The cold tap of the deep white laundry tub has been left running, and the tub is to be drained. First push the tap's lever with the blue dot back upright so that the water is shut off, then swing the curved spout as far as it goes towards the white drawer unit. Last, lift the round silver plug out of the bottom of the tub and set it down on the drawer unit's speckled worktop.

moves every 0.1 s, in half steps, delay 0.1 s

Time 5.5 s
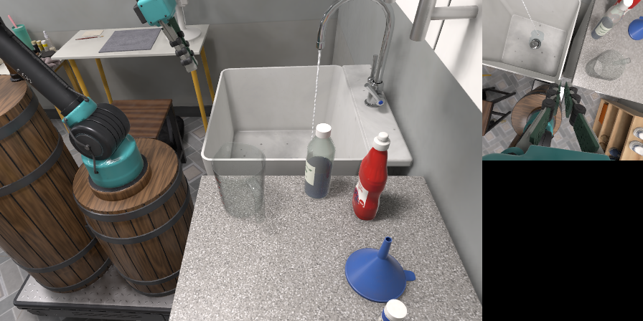C543 R468591428533594500500500400001

R595544537501496477500
R594544539500496477500
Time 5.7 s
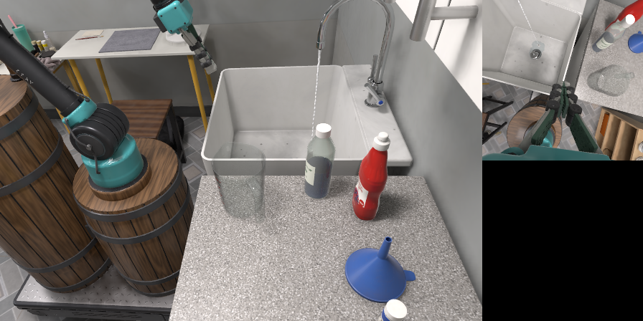C543 R478596432541591500501500400000

R594544539500496475500
R593544536502496475500
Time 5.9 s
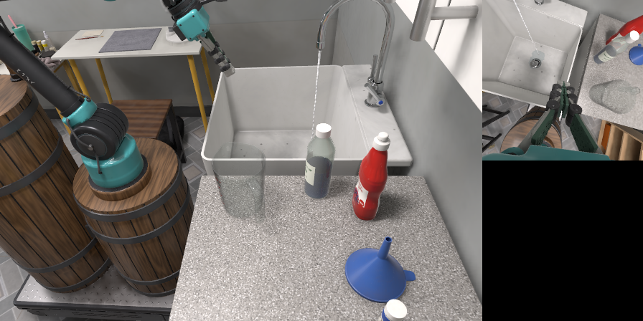C543 R489601436548588501502499400000

R593544536502494475500
R593544536501494477500
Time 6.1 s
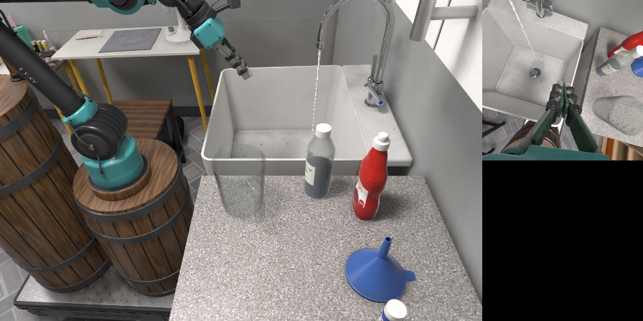C543 R499606440556583502504500400000

R593544536501496477500
R595542537502496475500
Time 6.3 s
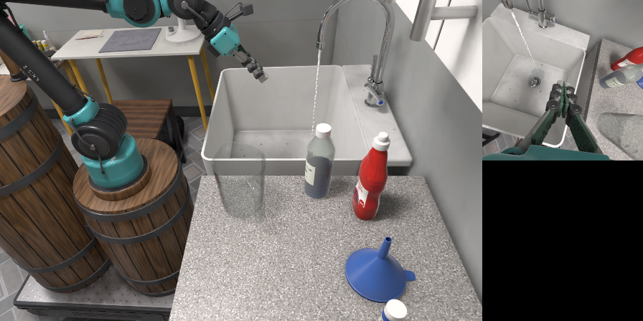C543 R509611444562578503506500400000

R593542538502496475500
R593544536501496477500
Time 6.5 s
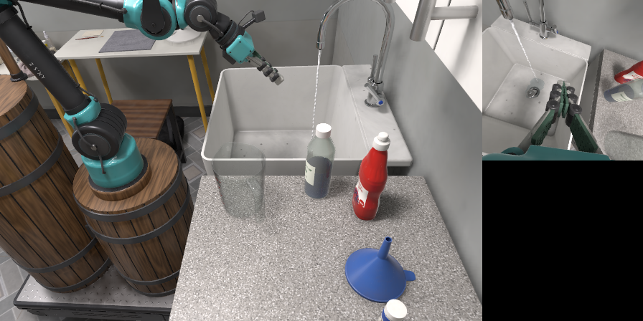C543 R519616448569572505507500400000

R593544536501496477500
R593544536503496478500
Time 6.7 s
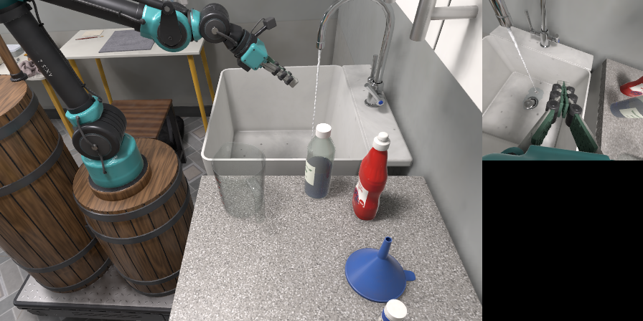C543 R527620452573568506508500400000

R593544536503494478500
R594544534501494477500
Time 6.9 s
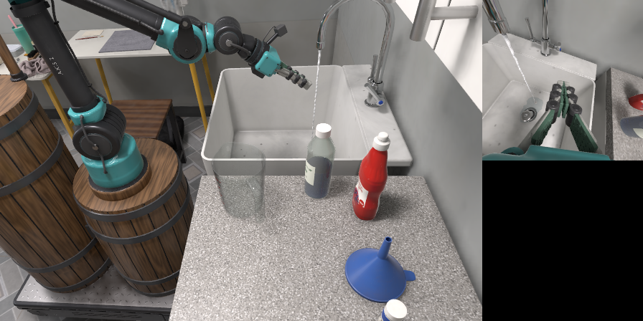C543 R540626457580560508510500401000

R591542536503496478500
R589542535503496480500
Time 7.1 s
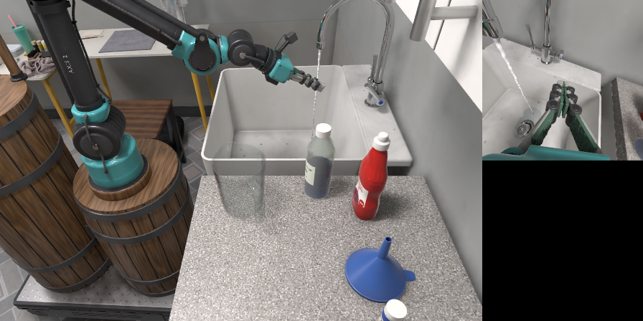C543 R550631461584553510512500401000

R573534527501496484500
R550522519502498488500
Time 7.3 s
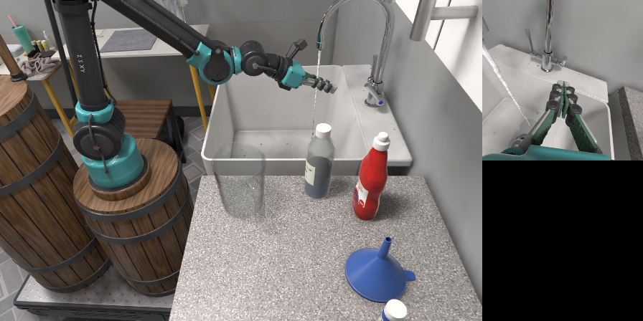C543 R559636465588546512514500401000

R526510511
hold
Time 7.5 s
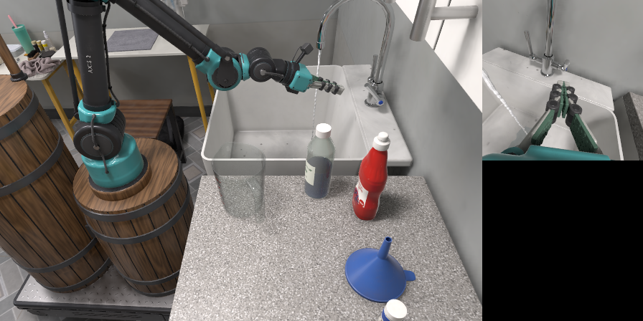C543 R564638466589543513514500401000

hold
R498498499
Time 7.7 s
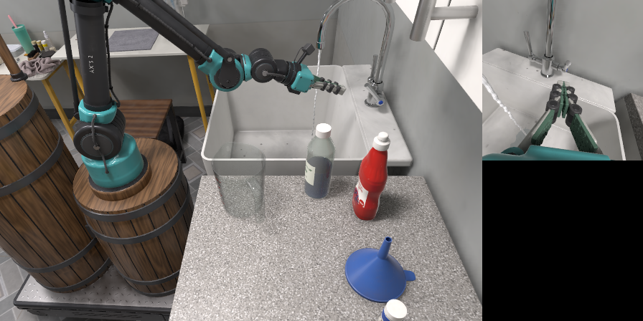C543 R564638467589543513514500401000

hold
hold
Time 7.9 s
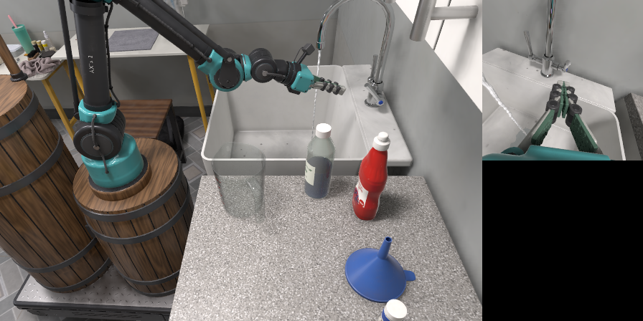C543 R564639467589543513514500401000

R498494499
hold
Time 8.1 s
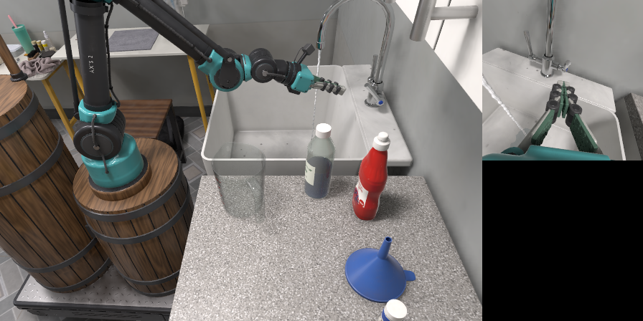C543 R564639467589543513514500401000

hold
R500498500
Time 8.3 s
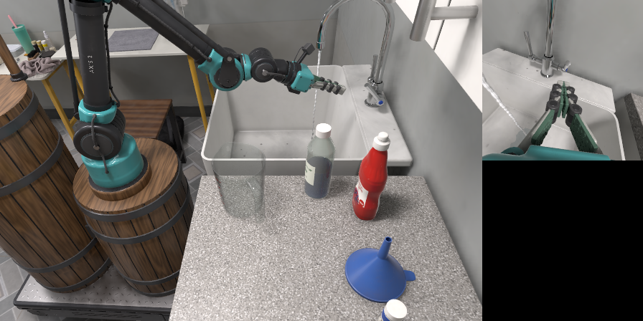C543 R564638467589543513514500401000

R510504501
R526510505
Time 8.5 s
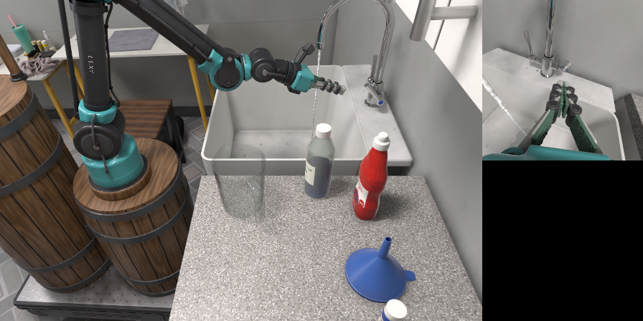C543 R565638467589543513514500401000

R547518506
R561524508
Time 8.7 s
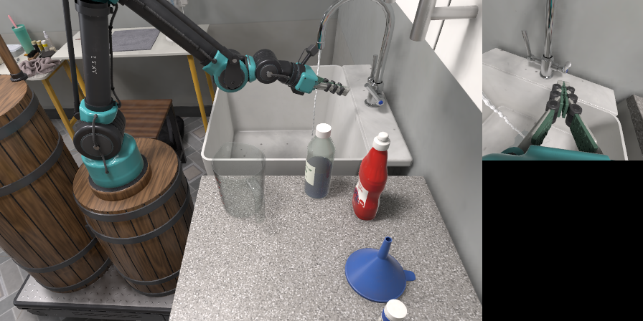C543 R569640467589543513514500401000

R563520507
R555508506
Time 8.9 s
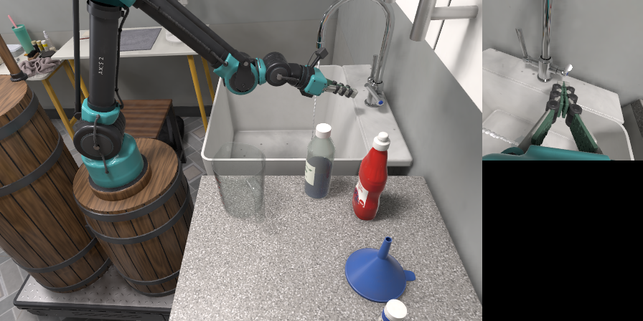C543 R576643468589543513514500401000

R542490502
R532478498
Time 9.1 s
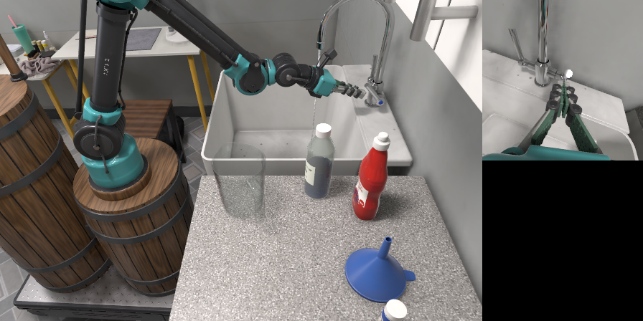C543 R582644469589543513514500401000

R531474496
R535476497499500497500
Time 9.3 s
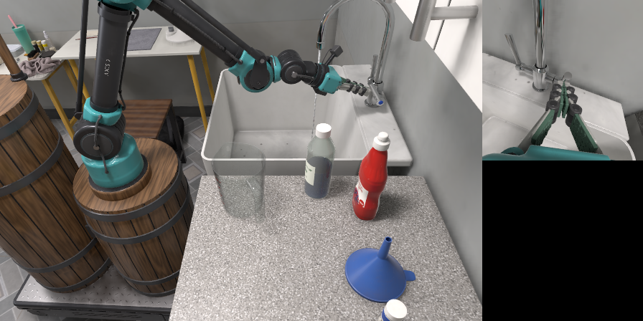C543 R585642468589543513514500401000

R533482497
R528488497501500498500
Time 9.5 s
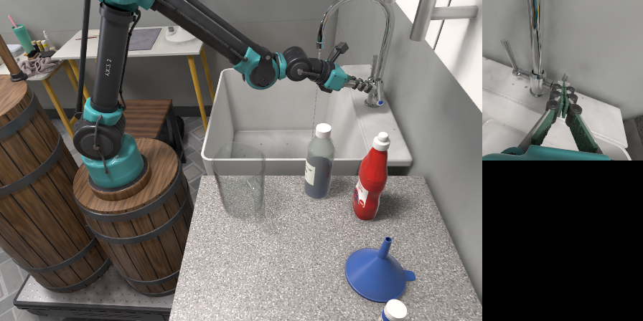C543 R589640468589543513514500401000

R522492497
R520494498
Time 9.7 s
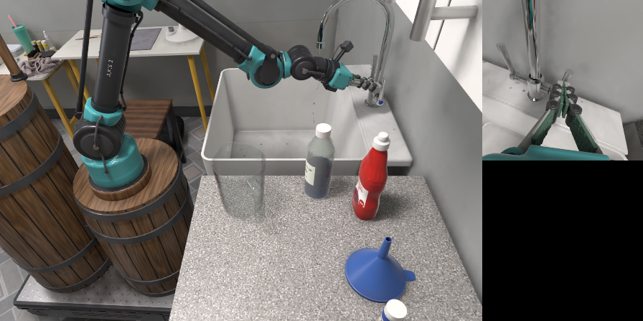C543 R592639468589543513514500401000

hold
R511496499
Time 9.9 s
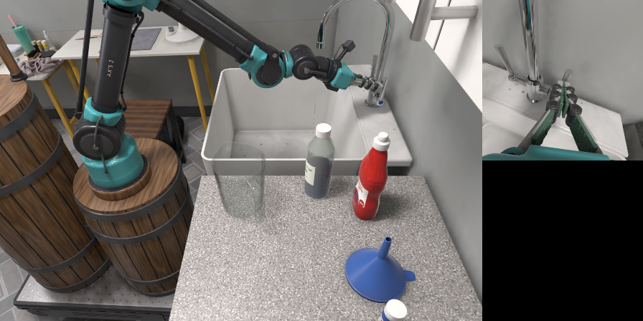C543 R592639468589543513514500401000

R511496499
hold
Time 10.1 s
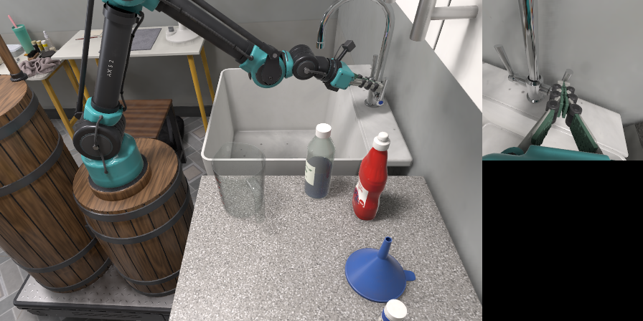C543 R592639468589543513514500401000

R509494499501500498540
R498486499501500498540
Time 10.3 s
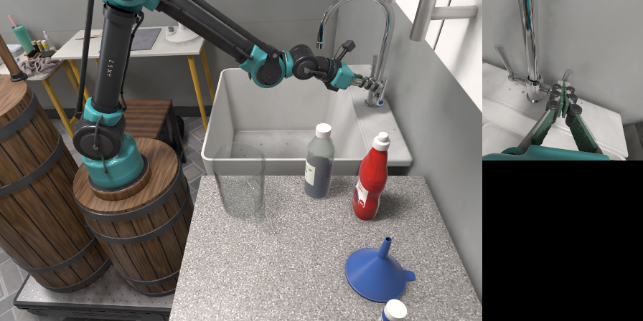C543 R592639468589543513514500401000

R481474500499500497540
R449458500498500499540
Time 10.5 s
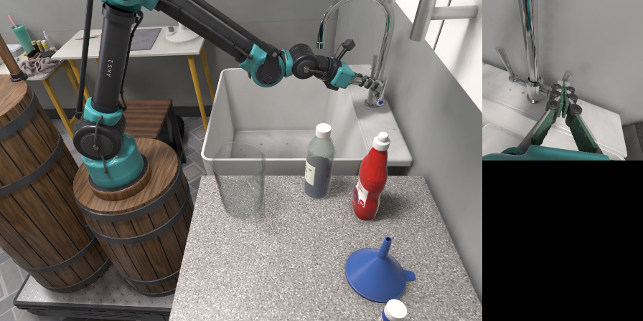C543 R592638468589543513515500401000

R422442499500500500540
R410436497502500501540
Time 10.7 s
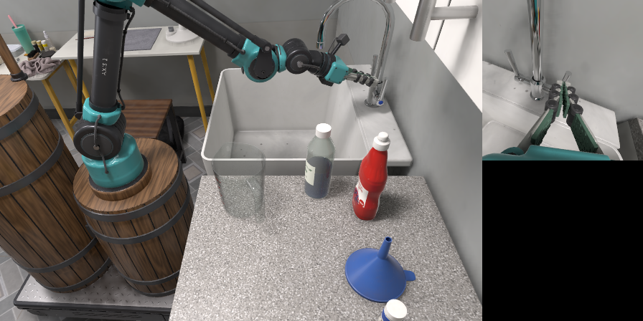C543 R585632468589543513515500401006

R410434498501500498539
R409432500
